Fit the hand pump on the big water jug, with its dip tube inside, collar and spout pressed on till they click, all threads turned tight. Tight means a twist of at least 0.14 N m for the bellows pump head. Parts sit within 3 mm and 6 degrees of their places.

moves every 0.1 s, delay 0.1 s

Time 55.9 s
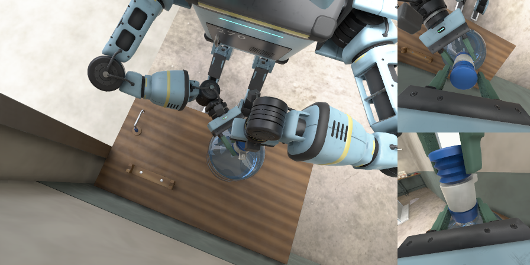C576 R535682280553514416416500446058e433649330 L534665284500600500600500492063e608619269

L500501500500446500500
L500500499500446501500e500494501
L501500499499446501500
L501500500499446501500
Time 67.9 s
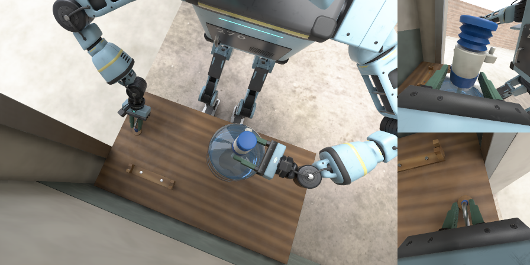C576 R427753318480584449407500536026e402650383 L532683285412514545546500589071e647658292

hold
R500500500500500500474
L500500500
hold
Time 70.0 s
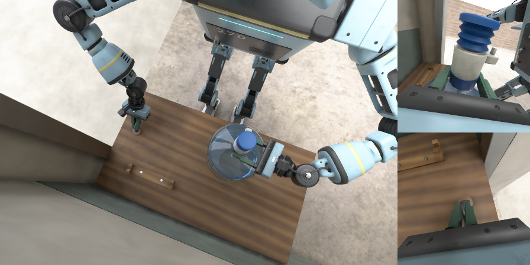C576 R426753318480584449407499536009e402650383 L531684286412514545545500589058e647658292

R505482499500500499500
R510474496501500498500
R518468493502500498500
R527465490503499498500
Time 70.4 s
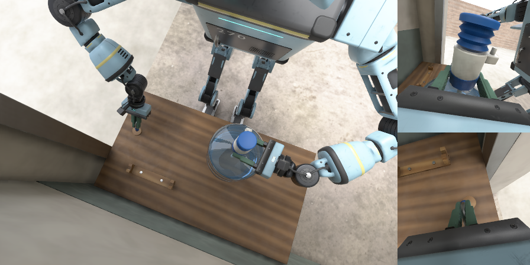C576 R429746317481584449407501536009e401647385 L531684286412514545545500589058e647658292

R532464488504499497500e499486484
R536464487504499497500
R537464488504499497500
R538464489503499497500
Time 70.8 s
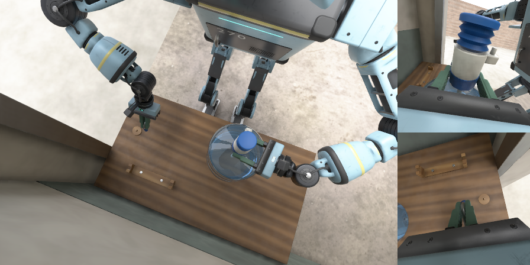C576 R445728312486588454406503534009e400641379 L531684286412514545545500589058e647658292

R538464490503499497500
R538464490503499498500
R538464490503499498500e511485463
R539464491e514485461
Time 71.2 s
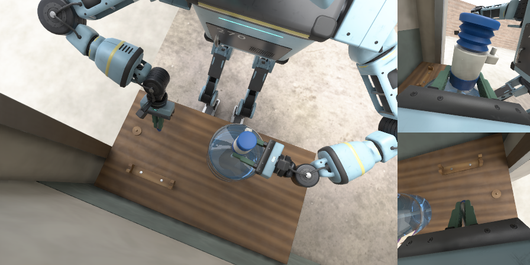C576 R462712308490590458406505532009e403637367 L531684286412514545545500589058e647658292

R539464491502500499500
R540465492502500499500
R541466492502500499500
R541466493502500499500
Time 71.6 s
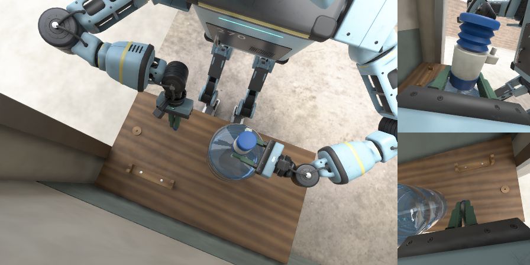C576 R477698305492592461405505532009e411631350 L531684286412514545545500589058e647658292

R541466493
R542467493501500500500e535479463
R543468494
R543469494
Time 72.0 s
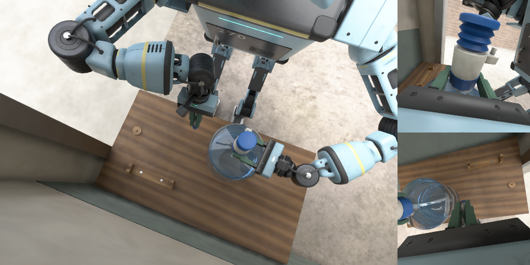C576 R498681302492593463405504532009e425623333 L531684286412514545545500589058e647658292

R543469494500501501500
R543470495
R544471495500501501500
R544472496500501502500
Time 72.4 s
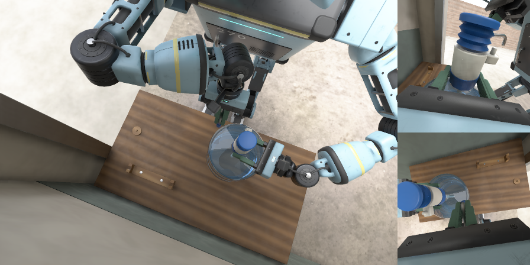C576 R517667300490593464406503533009e443614320 L531684286412514545545500589058e647658292

R544474496e547480487
R540477496499500501500e543481492
R529483497499501501500e532479497
R518489498e521478502
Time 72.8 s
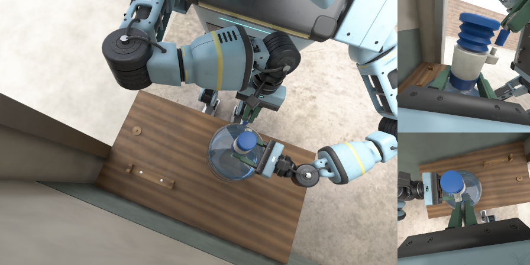C576 R535656299487592464406500534009e464606315 L531684286412514545545500589058e647658292

R508495499500500500500e509485503
Re503496501
hold
R500499499
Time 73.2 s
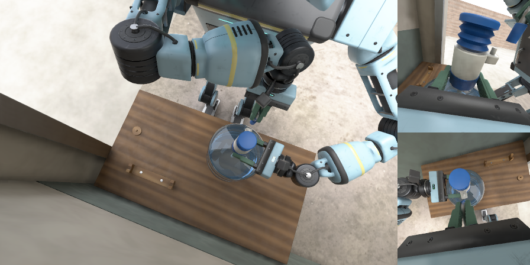C576 R539654299487592463406500534009e470600315 L531684286412514545545500589058e647658292

hold
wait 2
R499501497 L500502500
R497502493 L500503500
R496503490500501500500 L500504500
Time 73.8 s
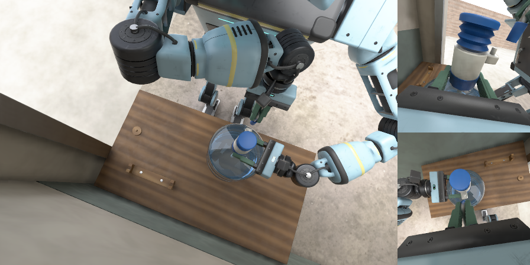C576 R539655298487592463406500534009e470600315 L531684286412514545545500589058e647658292

R496505489 L500505500
R497508491 L500506500
R498510495 L500507500
R499511498 L500507500500500500500
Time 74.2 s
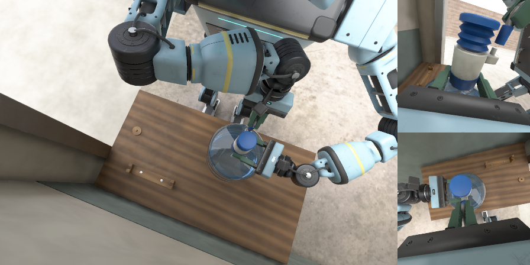C576 R537657294487592464406500535009e468602315 L531684286412514545545500589058e647658292

R500512499
R500513499
R500513500
R500515500
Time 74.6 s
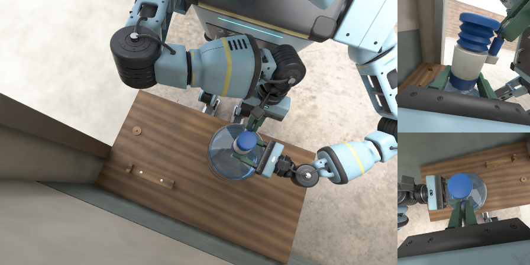C576 R537661294487592463406501535009e468604314 L531684286412513545546500589058e646659292

R500516499
hold
R500516499
hold
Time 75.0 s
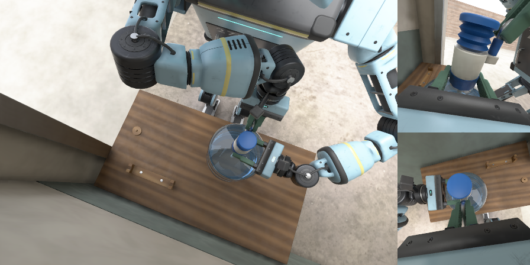C576 R537662294487591462406501535010e468605314 L531684286412513545546500589058e646659292

hold
R500511500
R500506500
R500502500
R500499500
R500498500
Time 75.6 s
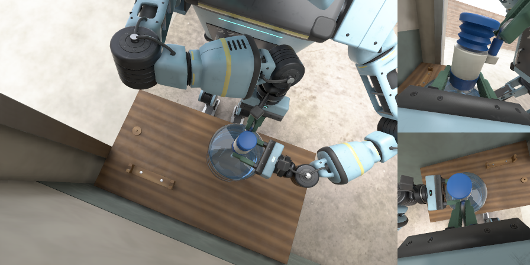C576 R537662294487592462406501535009e468605314 L531684286412513545546500589058e646659292

hold
R501498500
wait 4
R500498500501500500523
hold
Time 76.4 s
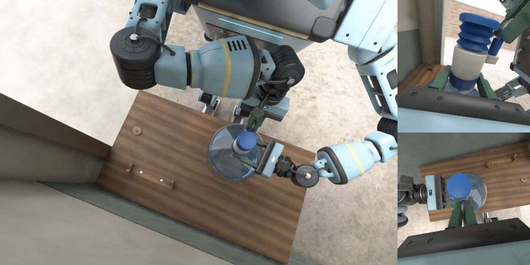C576 R537662294487592463406501535009e468605314 L531684286412513545546500589058e646659292

hold
hold
R500497500
R501489501
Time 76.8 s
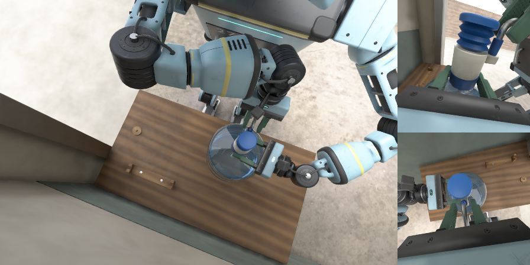C576 R537661294487592463406500535032e468604314 L531684286412513545546500589058e646659292

R498479504e500486504
R492471507e492482507
R480471511500501500500e481484509
R466478515e468489512 L500506500
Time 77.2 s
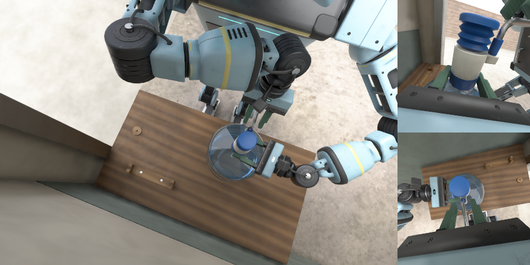C576 R536652296487592463406500535032e466599316 L531684286412513545546500589058e646658292

R458483516e460490516 L500505500
R455489517e457487522 L500504500
R461491514e462484524 L500503500
R474494510e475489518 L500502500
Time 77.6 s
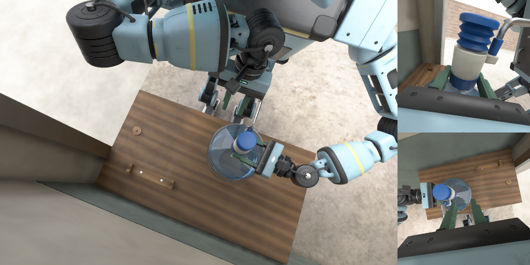C576 R519644303486592463407500536032e450594323 L531684286412513545546500589058e646659292

R486497505
R494499502 L500501500
hold
hold
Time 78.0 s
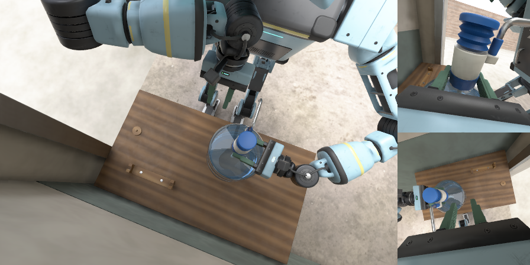C576 R511642306486592463407500535032e442591328 L531684286412513545546500589058e646659292

hold
L500501500500500499526
hold
hold
hold
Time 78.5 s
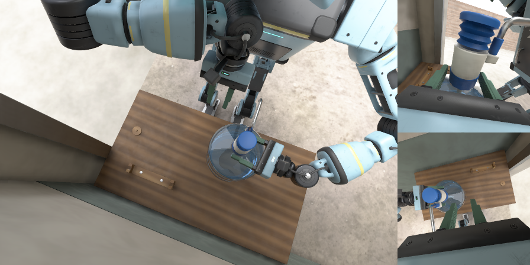C576 R511642306486592463407500536032e442591328 L531684286412513545546500589079e646659292

L504500498
L510499495
L520496489
L531493483
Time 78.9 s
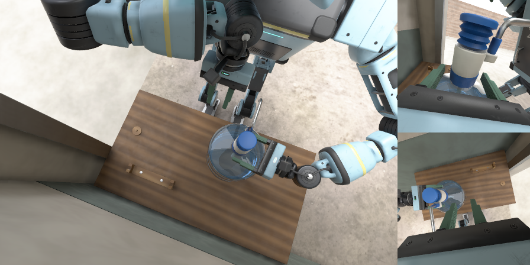C576 R511642306486592463407500536032e442591328 L533684285412514545546499589084e648658293

L538490480
L540486479
L534487483e515483506
L522491488
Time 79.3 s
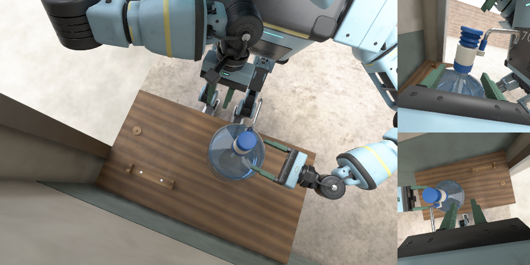C576 R511642306486592463407500536032e442591328 L546680278412514545546500589084e655652296

L512495493
L505497497
hold
hold
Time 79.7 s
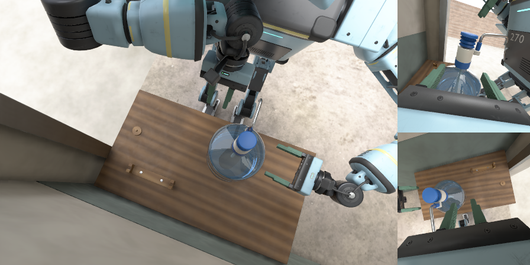C576 R511642306486592463407500536032e442591328 L555676273412514545546499589084e658648298

hold
hold
hold
hold
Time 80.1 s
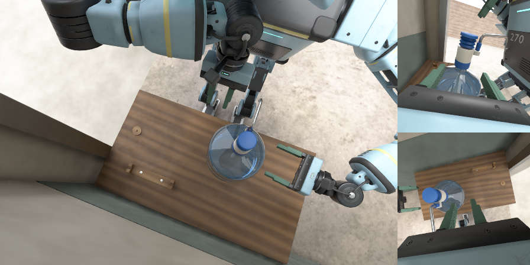C576 R511642306486592463407500536032e442591328 L555676273412514545546499589084e658648298

hold
hold
hold
hold
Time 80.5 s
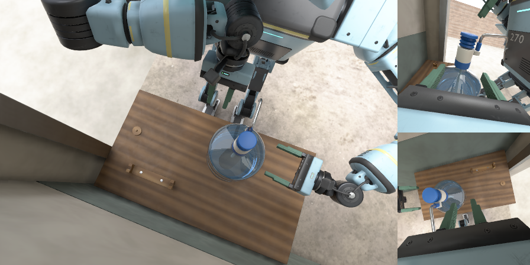C576 R511642306486592463407500536032e442591328 L555676273412514545546499589084e658648298

done
